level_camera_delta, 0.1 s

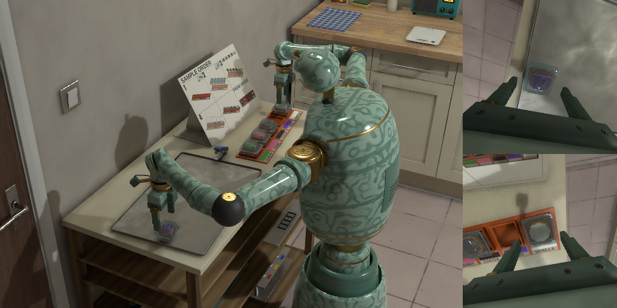R 209 1193 2392, 0 100 0, 39 0 92, 79. L -222 1198 1554, 0 100 1, 36 -1 93, 88. Base. Camera 1275, 0 53 85, 100 1 0

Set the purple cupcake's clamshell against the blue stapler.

R500500500 L500510500500500500500 B500500500
